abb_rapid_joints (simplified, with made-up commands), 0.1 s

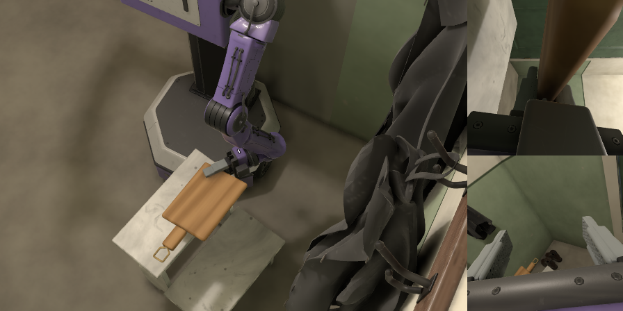R joints 142 91 62 107 124 51 -35, 540 -331 1215, 69 69 -20, 63 -72 -29, 94. L joints 54 1 -14 79 -140 -161 -33, 347 218 609, 82 -58 -2, -10 -18 98, 22. Torso joints 700. Camera 958 698 2366, -36 -23 -90, -48 88 -3
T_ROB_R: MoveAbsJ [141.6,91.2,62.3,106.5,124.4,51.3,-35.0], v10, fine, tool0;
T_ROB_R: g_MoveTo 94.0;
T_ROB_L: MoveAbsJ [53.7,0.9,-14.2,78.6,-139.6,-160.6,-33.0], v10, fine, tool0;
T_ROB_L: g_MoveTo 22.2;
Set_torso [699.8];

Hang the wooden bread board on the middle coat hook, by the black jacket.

T_ROB_R: MoveAbsJ [141.6,91.3,62.3,106.6,124.3,51.4,-35.0], v10, fine, tool0;
T_ROB_L: MoveAbsJ [61.4,1.7,-16.5,82.6,-137.7,-159.6,-34.2], v400, fine, tool0;
T_ROB_L: g_MoveTo 0.0;
